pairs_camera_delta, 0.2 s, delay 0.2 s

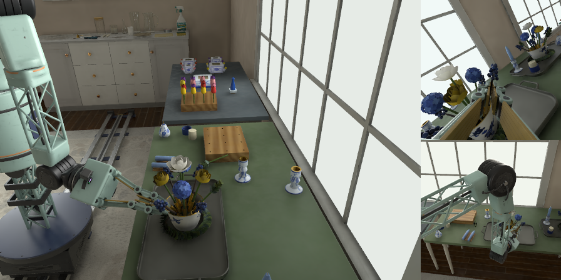R -135 180 842, 94 26 -23, -33 89 -32, 4. Base. Camera 689, -3 -88 -48

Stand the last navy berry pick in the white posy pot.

position x=+3 y=+4 z=+8 grip=-4 | base forward=+0 left=+0 turn_left=+0.0
